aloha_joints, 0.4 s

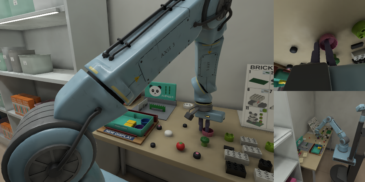R joints 34 49 21 99 -45 44 11, 559 -198 21, -2 -7 -100, -25 -96 7, 13. Torso joints 524. Base. Camera -58 -221 367, 84 46 -30, 47 -88 -3
[0.597, 0.862, 0.366, 1.731, -0.790, 0.771, 0.187, 0.18, 0.524, 0.000, 0.000, 0.000]

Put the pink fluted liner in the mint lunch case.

[0.597, 0.862, 0.366, 1.731, -0.790, 0.771, 0.187, 0.00, 0.524, 0.000, 0.000, 0.000]
